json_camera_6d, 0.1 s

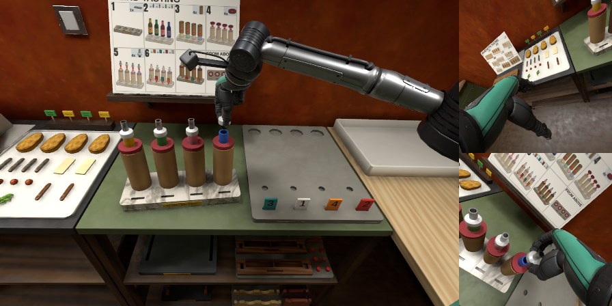R -14 -87 578, -5 79 62, -21 -61 76, 23, tips 15 27 124, 24 65 126, 6 66 125, -10 43 56, -22 42 51. L -496 133 280, -4 78 62, 37 59 -72, 96, tips 15 12 123, 21 -106 124, 4 -106 125, -13 -107 122, -28 -104 102. Base. Head -22 33. Camera 537, 4 -78 -62
{"right": {"position": [-0.014, -0.087, 0.578], "rotation": [-0.975, 0.091, -0.202, -0.214, -0.613, 0.761], "gripper": 0.023, "thumb": [0.015, 0.027, 0.124], "index": [0.024, 0.065, 0.126], "middle": [0.006, 0.066, 0.125], "ring": [-0.010, 0.043, 0.056], "little": [-0.022, 0.042, 0.051]}, "left": {"position": [-0.496, 0.133, 0.280], "rotation": [0.930, -0.201, 0.307, 0.365, 0.588, -0.721], "gripper": 0.096, "thumb": [0.015, 0.012, 0.123], "index": [0.021, -0.106, 0.124], "middle": [0.004, -0.106, 0.125], "ring": [-0.013, -0.107, 0.122], "little": [-0.028, -0.104, 0.102]}, "base": [0.000, 0.000, 0.000], "head": [-0.376, 0.580]}

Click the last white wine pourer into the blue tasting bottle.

{"right": {"position": [-0.014, -0.086, 0.579], "rotation": [-0.975, 0.088, -0.204, -0.214, -0.617, 0.757], "gripper": 0.008, "thumb": [0.018, 0.056, 0.113], "index": [0.021, 0.049, 0.121], "middle": [0.005, 0.051, 0.119], "ring": [-0.010, 0.043, 0.056], "little": [-0.021, 0.041, 0.052]}, "left": {"position": [-0.496, 0.133, 0.280], "rotation": [0.930, -0.201, 0.307, 0.365, 0.588, -0.721], "gripper": 0.096, "thumb": [0.015, 0.012, 0.123], "index": [0.021, -0.106, 0.124], "middle": [0.004, -0.106, 0.125], "ring": [-0.013, -0.107, 0.122], "little": [-0.028, -0.104, 0.102]}, "base": [0.000, 0.000, 0.000], "head": [-0.374, 0.578]}
